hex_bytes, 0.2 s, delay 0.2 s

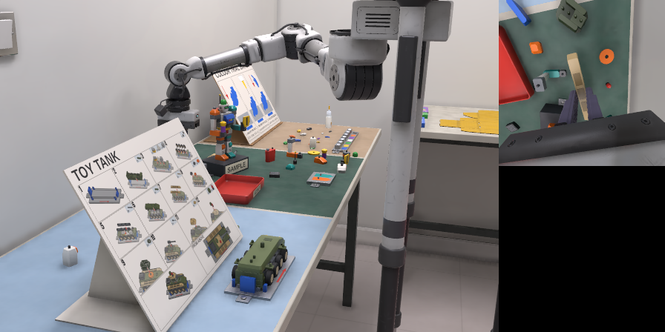R -200 434 1623, -1 100 0, -97 -1 26, 16. Base. Camera 520, 0 28 96, 100 -1 0

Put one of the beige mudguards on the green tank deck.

A0160A74C80F7F781DE0A800800800
